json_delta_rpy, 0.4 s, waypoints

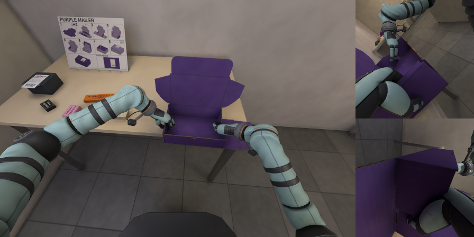R 514 -191 834, 79 -9 -61, 8 100 -4, 0, tips 13 37 102, 17 46 104, 4 46 103. L 497 53 831, 0 -4 -100, 7 100 -4, 3, tips 12 -35 102, 14 -50 105, 2 -51 105. Base. Head 0 42. Camera 158 0 1328, 62 0 -78, 0 -100 0

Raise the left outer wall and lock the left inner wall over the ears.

{"right": {"position": {"x": -0.2, "y": -0.8, "z": -6.3}, "rotation": {"roll": -0.1, "pitch": -0.6, "yaw": 0.5}, "thumb": {"thumb_x": 5.3, "thumb_y": 28.5, "thumb_z": -17.2}, "index": {"index_x": -1.1, "index_y": -21.0, "index_z": -12.0}, "middle": {"middle_x": -0.2, "middle_y": -7.4, "middle_z": -3.6}}, "left": {"position": {"x": 1.6, "y": 2.9, "z": 1.3}, "rotation": {"roll": 0.1, "pitch": 0.0, "yaw": 0.2}, "grip": 0.00, "thumb": {"thumb_x": 5.2, "thumb_y": -26.1, "thumb_z": -16.1}, "index": {"index_x": 2.1, "index_y": 22.0, "index_z": -11.1}, "middle": {"middle_x": 1.3, "middle_y": 13.0, "middle_z": -6.0}}, "base": {"forward": -0.1, "left": 0.1, "turn_left": 0.0}, "head": {"pan": -0.2, "tilt": -0.1}}
